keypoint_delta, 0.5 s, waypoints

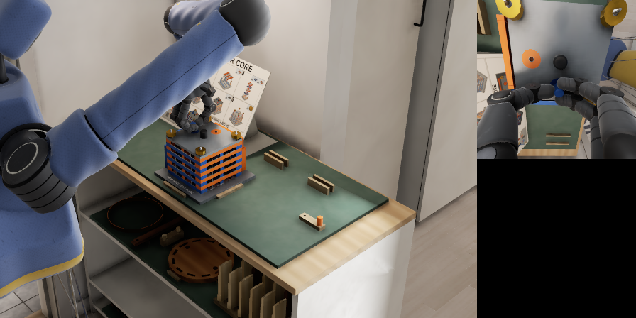R -129 1084 1952, -1 100 -2, -75 -3 -66, 0, tips 0 -13 158, 15 10 159, -15 8 159. Camera 1247, 0 52 85, 100 0 0

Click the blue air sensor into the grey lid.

R499509500497500497504501503t500511494i500491496m500493496
